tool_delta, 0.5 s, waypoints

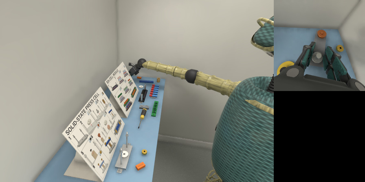R -70 688 1612, -59 73 35, 52 1 85, 35. Base. Camera 737, 2 47 88, 100 -3 0

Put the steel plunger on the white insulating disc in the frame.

R514489454501500499493 B500500500
